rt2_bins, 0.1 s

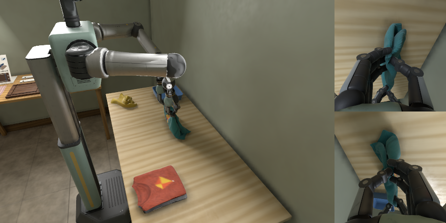R 520 -82 181, 17 7 -98, -99 1 -17, 0, tips 0 -4 142, 23 3 144, 0 13 148, -23 3 144. L 520 65 179, 18 -7 -98, 98 1 18, 3, tips 0 7 142, 23 -6 144, 0 -14 147, -23 -7 145. Base. Camera 131 -1022 897, 28 77 -57, 94 -34 0

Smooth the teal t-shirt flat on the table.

0 121 128 122 128 124 128 255 128 128 128 128 128 128 128 128 128 128 128 128 121 128 122 128 124 128 255 128 128 128 128 128 128 128 128 128 128 128 128 128 128 128
